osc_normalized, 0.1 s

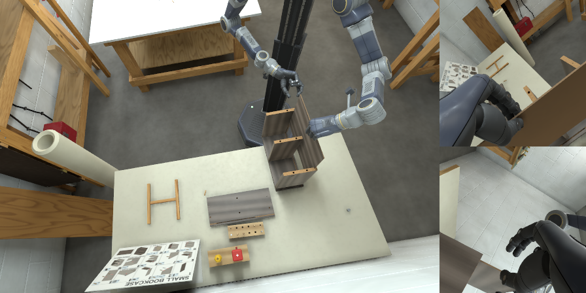R 301 147 1090, 80 57 -18, -58 82 0, 30, tips 15 24 124, 23 69 125, 6 69 126, -10 40 66, -21 39 59. L 508 278 1163, -4 -9 -99, -45 89 -7, 0, tips 16 -33 123, 22 -45 123, 6 -42 123, -10 -43 56, -22 -42 51. Base. Camera 1029 186 2031, -33 -24 -91, -43 90 -8

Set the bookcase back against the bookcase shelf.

[-0.002, -0.002, -0.002, -0.008, -0.001, 0.001, 0.37, 0.000, 0.000, 0.000, 0.000, 0.000, 0.000, 0.000, 0.000, 0.000, 0.000, 0.000, 0.000, 0.000, 0.000, 0.000, -0.001, 0.002, -0.137, 0.000, 0.000, 0.000, 1.00, 0.000, 0.000, 0.000, 0.000, 0.000, 0.000, 0.000, 0.000, 0.000, 0.000, 0.000, 0.000, 0.000, 0.000, 0.000, 0.000, 0.000, 0.000]
